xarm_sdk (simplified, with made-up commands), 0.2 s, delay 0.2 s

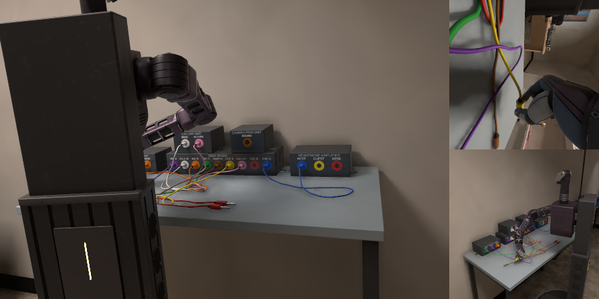R 317 204 45, 19 75 -63, -97 24 -1, 3, tips 13 29 104, 15 50 105, 6 38 53, -8 35 47, -18 35 43. Base. Camera -863 -386 363, 98 11 -19, 9 -99 -8
arm.set_servo_cartesian([317.0, 204.3, 45.2, -179.5, 51.1, -103.6])
arm.set_gripper_position(27)
arm.move_thumb(13.5, 28.9, 103.8)
arm.move_index(15.1, 50.4, 105.2)
arm.move_middle(5.6, 37.7, 52.9)
arm.move_ring(-8.5, 35.0, 47.3)
arm.move_little(-18.1, 34.7, 42.9)
base.move(0.0, 0.0, 0.0)

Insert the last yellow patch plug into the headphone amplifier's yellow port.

arm.set_servo_cartesian([315.8, 198.9, 47.9, -179.5, 51.1, -103.6])
arm.set_gripper_position(0)
arm.move_thumb(16.1, 49.3, 95.6)
arm.move_index(17.0, 29.0, 95.3)
arm.move_middle(5.6, 37.8, 52.9)
arm.move_ring(-8.7, 34.5, 47.9)
arm.move_little(-17.8, 34.9, 42.6)
base.move(-0.1, -0.1, 0.0)
